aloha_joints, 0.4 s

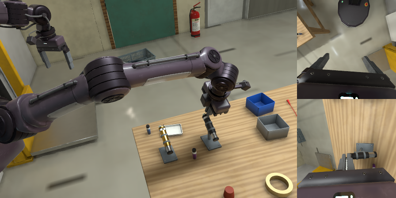R joints -30 116 -10 52 -44 63 -37, 443 -688 121, 34 26 -90, -76 -50 -43, 4. L joints 160 -10 -133 86 -26 71 -158, 436 -81 289, 0 0 -100, 0 100 0, 110. Torso joints 616. Camera -241 -786 677, 74 36 -57, 34 -93 -15
[2.787, -0.171, -2.322, 1.503, -0.462, 1.238, -2.759, 1.00, -0.517, 2.027, -0.166, 0.906, -0.766, 1.105, -0.654, 0.03, 0.616]

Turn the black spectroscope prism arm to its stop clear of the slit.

[2.784, -0.173, -2.324, 1.500, -0.462, 1.240, -2.759, 1.00, -0.917, 2.088, -0.059, 0.623, -0.546, 1.454, -0.520, 0.05, 0.616]
